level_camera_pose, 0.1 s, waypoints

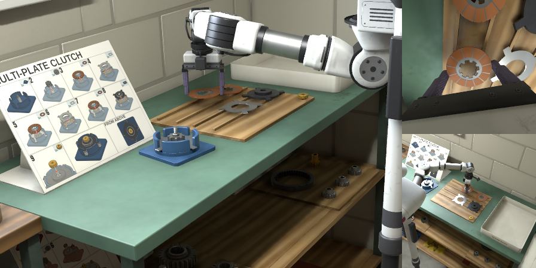R -22 591 1996, 0 100 0, 98 0 -19, 100. Base. Camera 649, -2 35 94, 100 6 0
R495648749500600500598500481100 B500500500

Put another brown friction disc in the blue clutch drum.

R491641734500600501596501473090
